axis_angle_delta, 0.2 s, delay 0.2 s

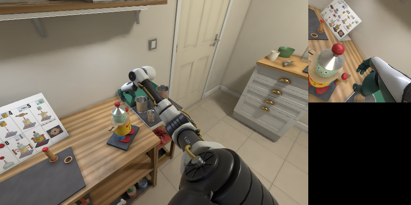R 565 -469 1000, 6 2 -100, 94 33 6, 35, tips 15 22 125, 24 71 125, 6 72 125, -10 40 66, -21 40 59. Base. Head -51 39. Camera 52 -72 1510, 48 -60 -64, -78 -63 1

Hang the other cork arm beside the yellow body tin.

position: 0.9 1.4 0.9; rotation: -0.45 -0.21 0.87 4.0; gripper: 3.7; thumb: 0.0 -0.1 0.0; index: 0.0 0.1 0.0; middle: 0.0 0.0 0.0; ring: 0.0 0.0 0.0; little: 0.0 0.0 0.0
base: 0.0 0.0 0.0
